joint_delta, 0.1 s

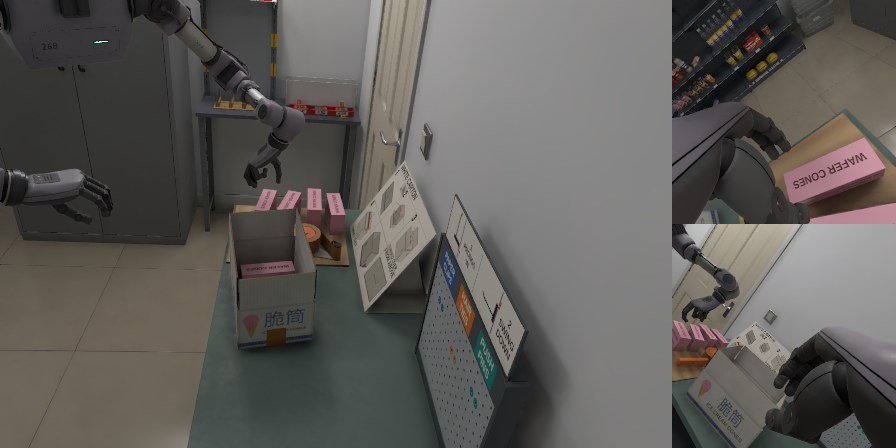R joints 33 14 90 81 -97 -57, 561 -152 1232, 5 49 -87, 10 86 50, 22, tips 15 28 125, 22 65 125, 5 66 125, -12 66 122, -32 67 109. L joints -13 45 107 68 -101 -112, 282 435 1011, 10 15 -98, 58 80 18, 59, tips 15 -10 124, 24 -83 126, 5 -84 125, -11 -40 66, -27 -37 59. Torso joints 694. Base. Camera 1514 -385 1803, -62 57 -53, 64 77 8

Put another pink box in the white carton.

R501500499500500500501t500501500i500500500m500500500r500500500l500500500 L489504470507478391499t500500500i500500500m500500500r500500500l500500500 B500500500
